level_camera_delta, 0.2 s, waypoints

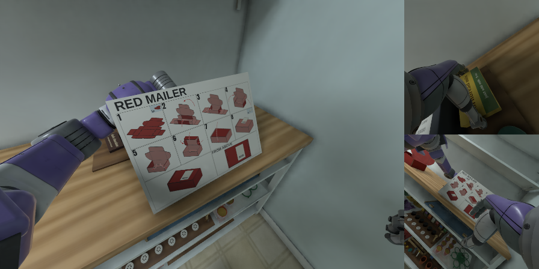R 324 268 31, -35 87 35, -63 -50 60, 67, tips 15 6 124, 21 88 126, 4 88 125, -13 88 121. L -168 354 547, -1 100 3, 50 3 -86, 96, tips 15 21 118, 21 -111 121, 4 -110 122, -12 -110 120. Base. Head 26 40. Camera 395, 0 64 77, 100 0 0

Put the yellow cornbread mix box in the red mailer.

R500500500500500500499t500500500i500500500m500500500r500500500 L497466504496499491500t498493502i499515504m501504500r500506502 B500500500
